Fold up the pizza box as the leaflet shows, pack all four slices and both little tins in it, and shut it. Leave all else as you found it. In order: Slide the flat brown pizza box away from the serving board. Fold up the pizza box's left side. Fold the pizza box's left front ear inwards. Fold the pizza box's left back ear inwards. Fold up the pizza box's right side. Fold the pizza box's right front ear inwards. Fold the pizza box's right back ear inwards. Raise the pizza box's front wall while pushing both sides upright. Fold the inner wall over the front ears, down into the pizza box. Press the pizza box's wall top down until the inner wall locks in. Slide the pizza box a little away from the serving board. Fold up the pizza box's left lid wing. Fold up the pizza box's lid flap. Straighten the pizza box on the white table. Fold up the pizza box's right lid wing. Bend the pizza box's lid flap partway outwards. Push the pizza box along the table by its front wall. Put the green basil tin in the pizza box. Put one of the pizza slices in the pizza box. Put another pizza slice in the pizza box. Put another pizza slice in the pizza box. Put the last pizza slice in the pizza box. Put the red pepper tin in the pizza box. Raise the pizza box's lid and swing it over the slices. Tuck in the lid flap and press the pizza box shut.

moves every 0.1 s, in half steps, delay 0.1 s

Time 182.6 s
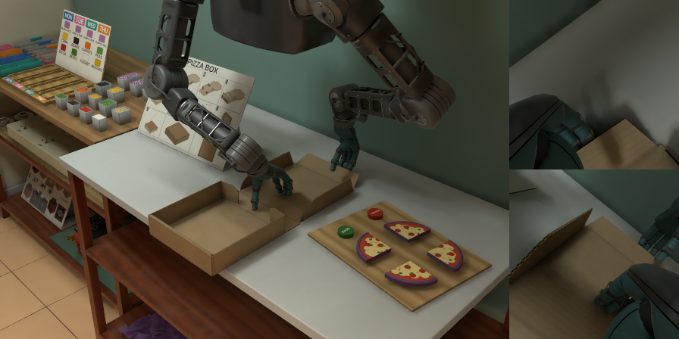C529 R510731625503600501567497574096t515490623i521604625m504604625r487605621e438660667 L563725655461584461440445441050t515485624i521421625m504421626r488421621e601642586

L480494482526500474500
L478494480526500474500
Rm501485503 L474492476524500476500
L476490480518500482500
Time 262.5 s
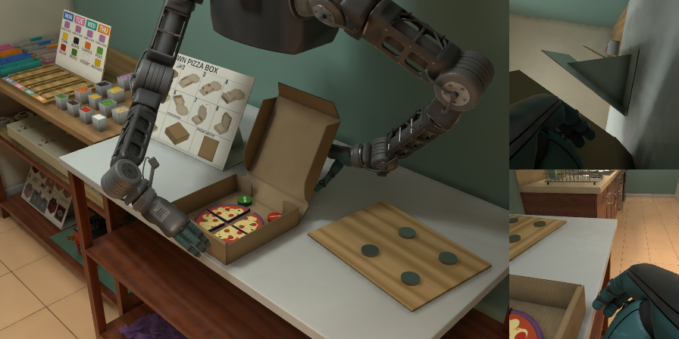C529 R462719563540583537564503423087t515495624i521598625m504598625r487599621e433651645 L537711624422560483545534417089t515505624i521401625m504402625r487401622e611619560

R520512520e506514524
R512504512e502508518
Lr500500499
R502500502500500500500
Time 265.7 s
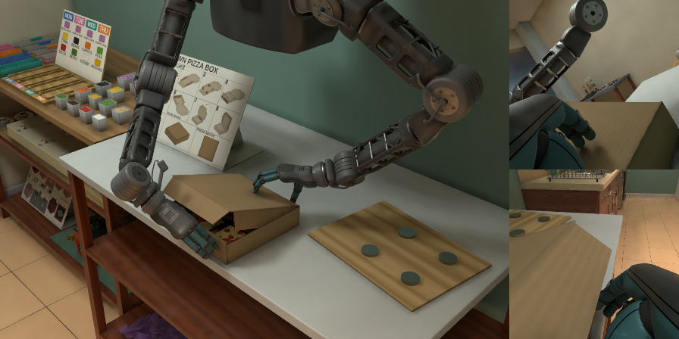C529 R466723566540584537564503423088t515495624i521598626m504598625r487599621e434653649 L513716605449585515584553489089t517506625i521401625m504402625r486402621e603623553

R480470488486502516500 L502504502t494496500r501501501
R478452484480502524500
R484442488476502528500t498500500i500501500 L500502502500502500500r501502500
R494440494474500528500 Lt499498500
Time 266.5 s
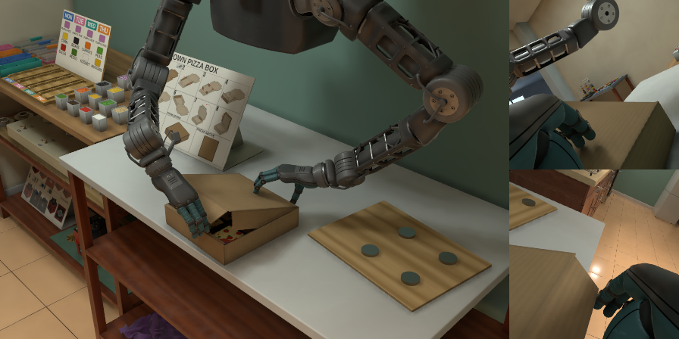C529 R462707563514598512562501422088t515495625i522598626m504598625r487599621e426655663 L513716606449585516584553487086t512503624i521401625m504402625r487401622e603623553

R520528518t500502500i500498500m500499500 Lt501500500
R522524520t500508501i500495501m500497500 L500502500500500498500t501500500r500501500
R524520522t501514502i500492501m500496500 L500502500502498498500t502501500
R522516520t501511501 L500502500502498496500
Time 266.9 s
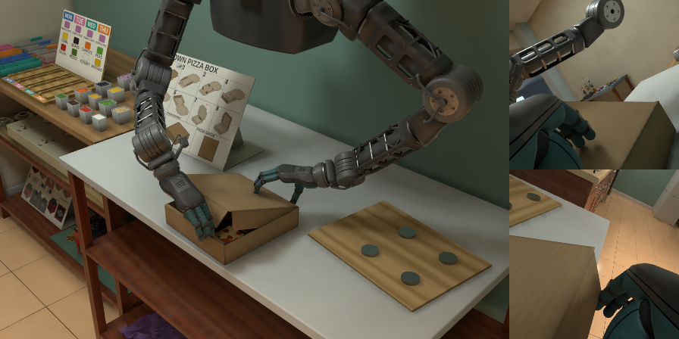C529 R466712566513599511562501422084t515498625i521597626m504597625r487599621e428657666 L513716605449585515584553487087t514503624i521401625m504402625r488401622e603623553

R516512516t500504500i500497500m500499500 L500502500504498494500
R510506508t500497499i500502500m500501500 L498502500504496492500
R504504504t500494499m500502500 L498504498506496490500r499502500
Rt501494499i501503499 L496506496506496488500
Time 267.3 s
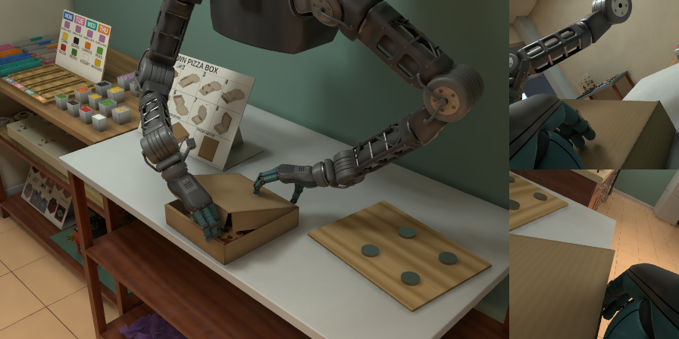C529 R469715570513599511562501422072t515506626i520592626m504594625r487599621e430658669 L513716605452586516586550490088t515504624i521401625m504402625r488400621e604622553

Rt501495499i501503499m500502500 L494508496504498486500
Rt501496499 L494508496504498486500r498503501
Rt501496500 L494508496506498486500r498503501
R500498500m500501500 L494510496506498486500m499500501
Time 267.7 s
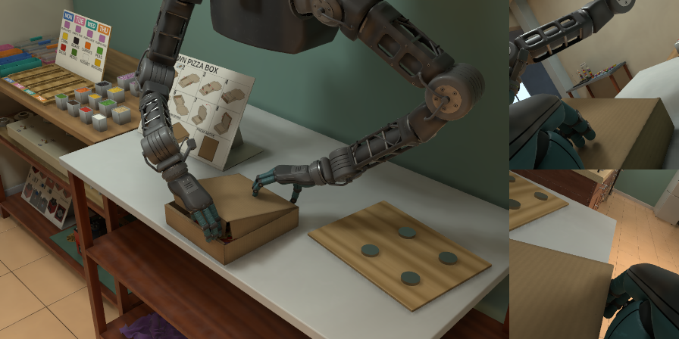C529 R469715570513599511562501422081t514500625i520596626m504597625r487599621e430658669 L513717605458589518590544493088t515504624i521401625m504402625r489401621e604622553

R500498498i501501500 L494512494506498486500r498504501
R500498498t502499500 L494514494504498486500
R498494498 L494516494504498486500r497504502
R494484496i502501500 L494514494504498488500m498499502
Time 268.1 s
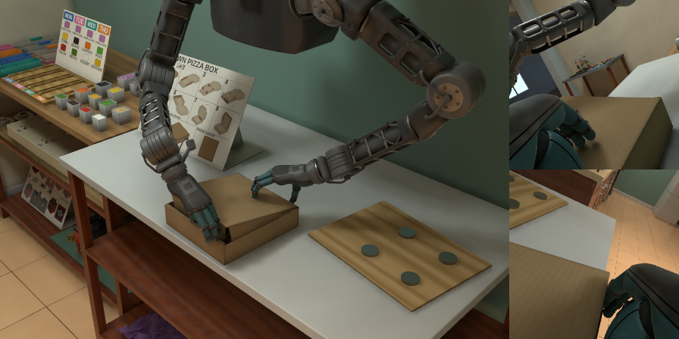C529 R469716569513598512562501422084t512497625i519596625m504597625r487599621e430658668 L513717605464591521592538495088t515504624i521401625m505402625r489401621e605621554

R492478492498500502500t503499500 L494514494504498490500
R494484494 Lr496503501
Lr497501500
Rt500499500i500501500m500501500 L502504498502500496500
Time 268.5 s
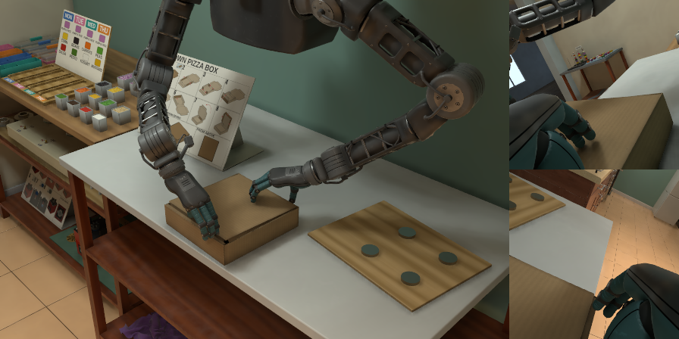C529 R468713568512599511562501421085t515497625i521597625m504597625r487599621e429657668 L512718605468592523594534497088t515504624i521401625m503401626r486403623e605622555

R498500498 Lm500501499
Lr501500500
hold
Lm500501500r501500500
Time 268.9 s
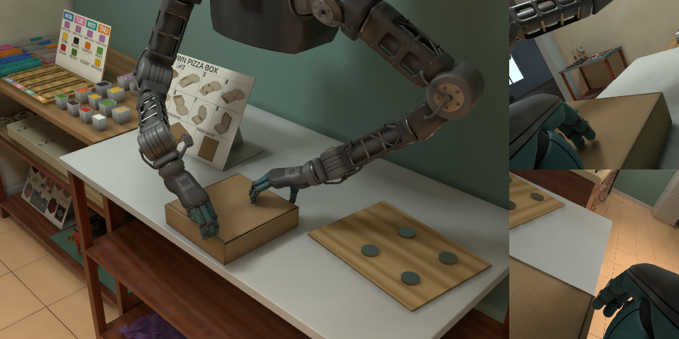C529 R467713568512599511562501421087t515496625i521598625m504598625r487599621e429657668 L512719604469592523594533497088t515504624i521401625m503401625r486403622e605622555

Lr501500500
R498500498
Lr501500500
Lm500502500r501499500
hold
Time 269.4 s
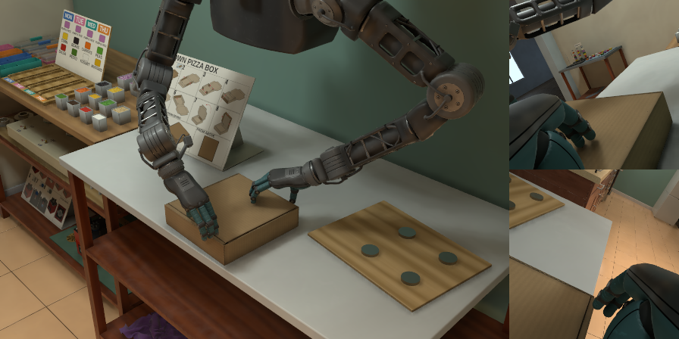C529 R467713568512599511562501421087t515496625i521598625m504598625r487599621e429657667 L512719604469592523594533497088t515504624i521401625m504401625r488402622e605622555

hold
R510490516492500510500
R520484534484502518500
R528506542484502518500 Lm500502500
R526532532490500512500
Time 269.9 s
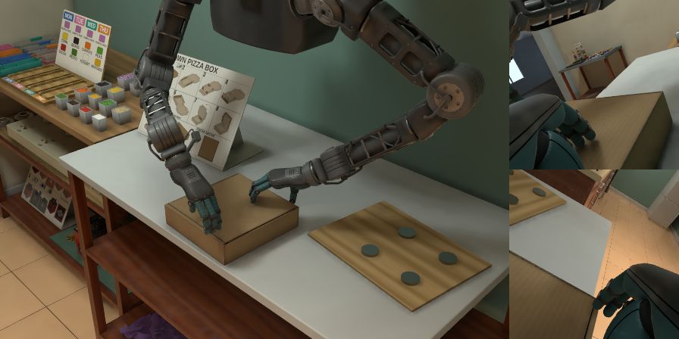C529 R469711572504600503561500421087t515496625i521598625m504598625r487599621e429658673 L512719604469592523594533497088t515504624i521401625m504401625r488401622e605622555

R516536518 Lm501503500
R506526506
R500512500
R500504500500500500500 Lm500500501
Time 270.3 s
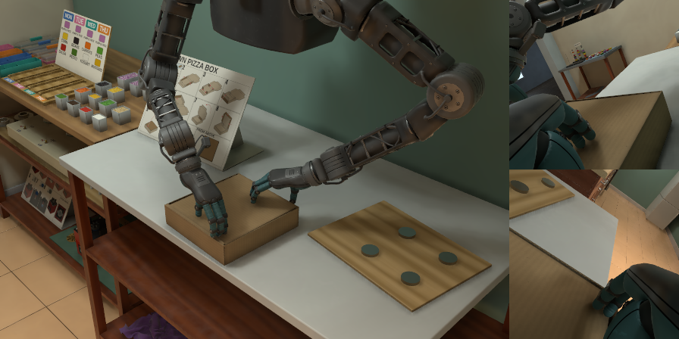C529 R472717575500600500561500421088t515496625i521598625m504598625r487599621e431659678 L512719604469592523595532497087t515504624i521401625m504403625r488401622e605622555

Lm500499500
hold
R498498500t500493498i500506499m500507500r500503500 L502496500t500506500i500495500m499493500r500494500
R494476504t501490498i500507499m500510500r500509500 L514472500t500508498i500495499m499491500r500492500
R488452510i500506499 L530446496t500507499i500494499
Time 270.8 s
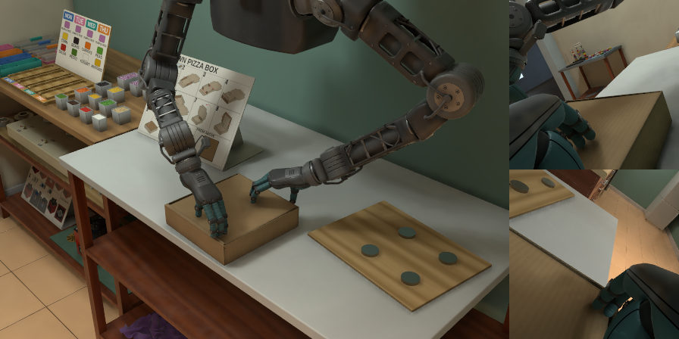C529 R472717575500600500561500421090t515495624i521600625m504600625r487600621e431659678 L512719604469592523595532497090t515505624i521400625m504401625r488400622e605622555

R474438522t500497500m500502500r500504500 L544430482
R460436536 L550426464
R448448550 L554434446
R440464560 L558444432500500500500
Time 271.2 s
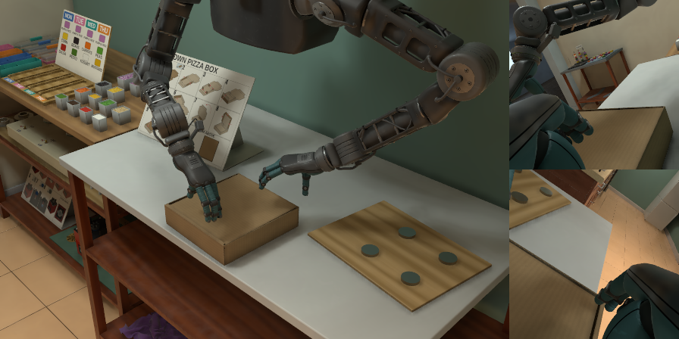C529 R467705580500600500561500421096t515486622i521606624m504607625r487607621e425657683 L521705601469592523595532497096t515512623i521394624m504394625r488394622e607606545

R438474566 L560450426
R436474566 L554454430
R436474566 L534472456
R442478564
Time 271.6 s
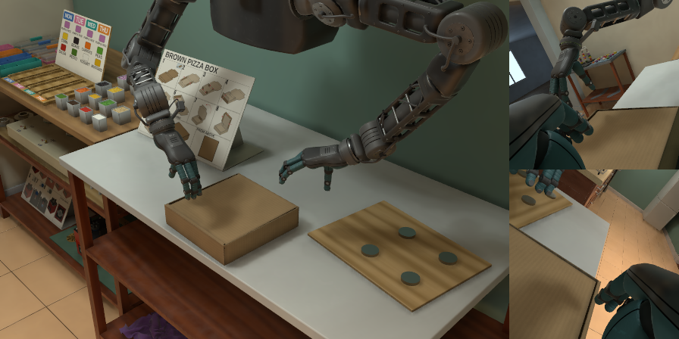C529 R454698593500600500561500421096t515487623i521606624m504607625r487607621e416651697 L533694586469592523595532497096t515512623i521394624m504394625r488394622e600583533

R464488542
R486496514
L502500496
hold
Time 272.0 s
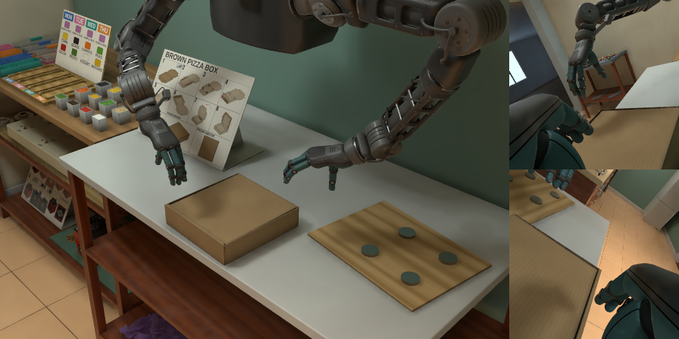C529 R445695602500600500561500421096t515487623i521606624m504607625r487607621e410644707 L534693584469592523595532497096t515512623i521394624m504394625r488394622e599580533

R500500500 L500500500
hold
hold
hold
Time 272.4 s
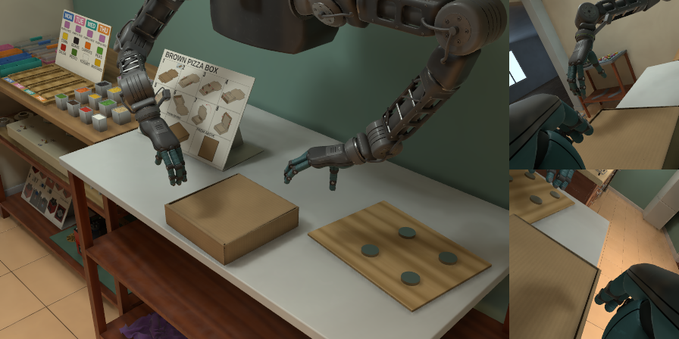C529 R445695602500600500561500421096t515487623i521606624m504607625r487607621e410644706 L534693584469592523595532497096t515512623i521394624m504394625r488394622e599580533

hold
hold
hold
hold
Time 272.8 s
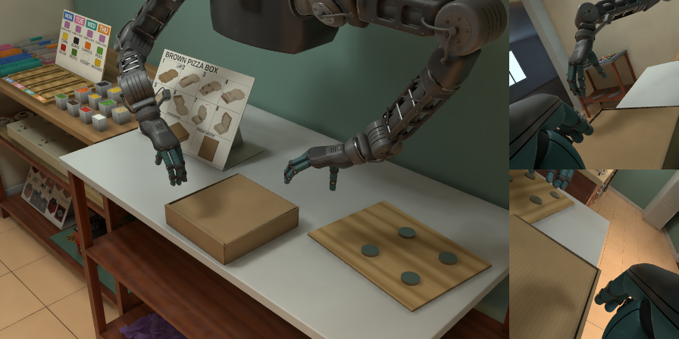C529 R445695602500600500561500421096t515487623i521606624m504607625r487607621e410644706 L534693584469592523595532497096t515512623i521394624m504394625r488394622e599580533

hold
hold
hold
hold
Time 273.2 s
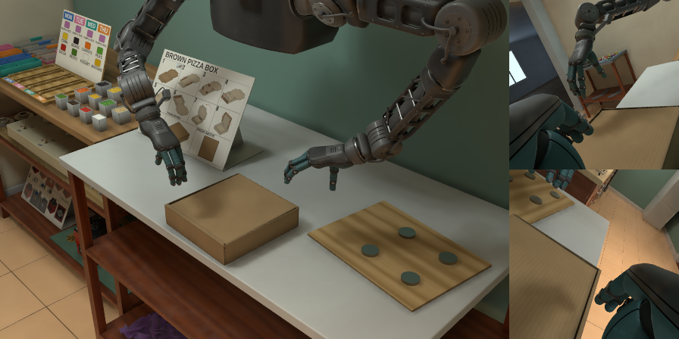C529 R445695602500600500561500421096t515487623i521606624m504607625r487607621e410644706 L534693584469592523595532497096t515512623i521394624m504394625r488394622e599580533

done
